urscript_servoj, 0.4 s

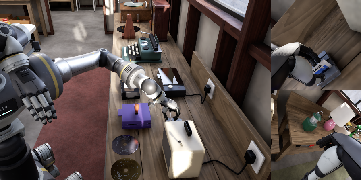R joints 153 19 -80 118 -79 97 -80, 430 42 1241, 0 0 -100, 100 0 0, 81, tips 13 -10 103, 18 89 104, 3 90 105, -11 90 102, -24 88 86. L joints -41 76 51 105 46 -53 56, 508 590 905, 7 6 -100, -79 -61 -9, 25, tips 13 -21 104, 20 -59 105, 5 -58 105, -8 -34 55, -18 -33 50. Torso joints 193. Camera 917 -144 1601, -55 63 -55, 75 66 1
servoj([2.6750, 0.3314, -1.4009, 2.0552, -1.3727, 1.7011, -1.3954]) # right
rq_move(0) # right
set_thumb([0.013, -0.010, 0.103]) # right
set_index([0.018, 0.089, 0.104]) # right
set_middle([0.003, 0.090, 0.105]) # right
set_ring([-0.011, 0.090, 0.102]) # right
set_little([-0.024, 0.088, 0.086]) # right
servoj([-0.7217, 1.3283, 0.8851, 1.8338, 0.8081, -0.9269, 0.9795]) # left
rq_move(177) # left
set_thumb([0.013, -0.021, 0.104]) # left
set_index([0.020, -0.059, 0.105]) # left
set_middle([0.005, -0.058, 0.105]) # left
set_ring([-0.008, -0.034, 0.055]) # left
set_little([-0.018, -0.033, 0.050]) # left
set_torso([0.193])

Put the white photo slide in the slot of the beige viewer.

servoj([-0.7217, 1.3302, 0.8822, 1.8336, 0.8052, -0.9251, 0.9833]) # left
rq_move(202) # left
set_thumb([0.013, -0.025, 0.104]) # left
set_index([0.020, -0.055, 0.105]) # left
set_middle([0.005, -0.053, 0.105]) # left
set_little([-0.018, -0.033, 0.049]) # left
